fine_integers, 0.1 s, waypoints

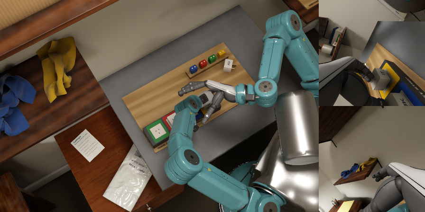R 419 127 1326, 35 89 -30, 93 -36 1, 96, tips 15 -12 123, 21 106 124, 4 106 125. L 475 -48 953, 31 -18 -93, 41 91 -4, 53, tips 15 -12 124, 18 -80 124, 4 -81 126. Base. Camera 215 528 2421, 25 -29 -92, -83 -56 -4
41905,12686,132640,-17370,-11977,-12805,9600,1501,-1199,12308,2122,10563,12425,403,10632,12533,47492,-4764,95254,5765,27275,-1602,5332,1459,-1206,12426,1839,-7968,12371,436,-8108,12558,0,0,0

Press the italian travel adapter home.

42258,12572,132568,-17375,-11953,-12782,9600,1500,-1198,12308,2123,10560,12426,403,10630,12534,47696,-4553,92392,5887,27342,-983,5305,1445,-1215,12439,2119,-8131,12588,341,-8183,12553,4,-25,-5
